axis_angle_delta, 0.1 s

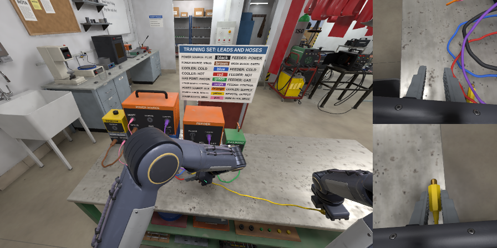R 343 -524 87, 0 -45 -89, -100 0 0, 17. L 407 32 155, 11 70 -71, 99 -16 0, 26. Base. Camera 59 7 689, 80 8 -59, 10 -100 0

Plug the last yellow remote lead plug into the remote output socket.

right position: 0.0 -0.1 -0.1; gripper: 0.0
left position: 0.0 -0.1 0.0
base: 0.0 -4.8 0.0
